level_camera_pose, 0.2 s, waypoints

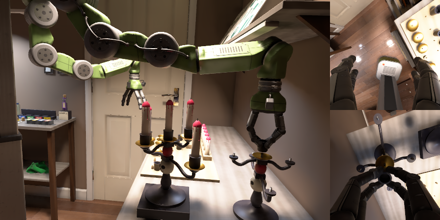R 297 193 645, 0 100 0, -94 0 34, 4, tips 19 -10 146, 18 10 145, -18 10 145, -18 -10 146. L -173 206 1310, 0 100 0, 77 0 -64, 126, tips 18 74 147, 18 -74 147, -18 -74 147, -18 74 147. Base. Camera 1217, 1 17 99, 100 -4 0
R574548411500600500406500534004t500500500i500500500m500500500r500500500 L457551577500600500577500436126t500500500i500500500m500500500r500500500 B500500500

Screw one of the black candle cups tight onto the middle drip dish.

R573549407500600500406500535000t500502499i501496499m501496498r501505499
